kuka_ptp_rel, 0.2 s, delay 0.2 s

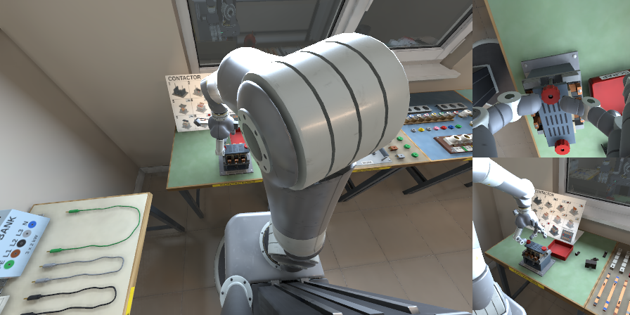R joints -76 11 -56 117 -7 67 7, 451 183 146, 0 0 -100, 98 -19 0, 23, tips 0 -25 158, 30 103 173, 0 21 160, -30 94 176. Torso joints 644. Base. Head -3 56. Camera 11 153 702, 56 -3 -83, -6 -100 0

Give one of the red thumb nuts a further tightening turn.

PTP_REL {A1 4.06, A2 -2.16, A3 1.63, A4 0.92, A5 -2.20, A6 0.11, A7 -18.60}
GRIP(27.5)
SET_index({index_x 0.0, index_y 6.1, index_z -4.9})
SET_ring({ring_x 0.0, ring_y 6.9, ring_z -4.5})
